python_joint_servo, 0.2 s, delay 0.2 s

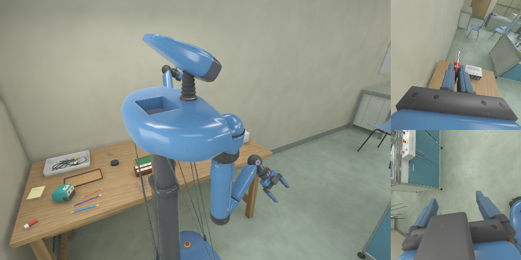R joints -10 -7 142 -40 -106 81, 418 -295 978, 43 -55 -72, -89 -11 -44, 94. L joints 71 74 69 60 -99 144, 470 770 1372, 91 2 -42, 2 -100 0, 12. Torso joints 641. Base. Camera -408 -780 1763, 47 77 -44, 85 -52 0
right.servo_j([-0.176, -0.115, 2.470, -0.695, -1.853, 1.405])
right.gripper.move(0.094)
left.servo_j([1.245, 1.283, 1.203, 1.041, -1.721, 2.519])
left.gripper.move(0.012)
torso.move(0.641)
base.move(0.000, 0.000, 0.000)

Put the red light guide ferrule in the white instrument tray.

right.servo_j([-0.177, -0.118, 2.474, -0.695, -1.853, 1.405])
left.servo_j([1.248, 1.280, 1.208, 1.046, -1.719, 2.519])
left.gripper.move(0.000)
base.move(-0.075, 0.025, 0.094)
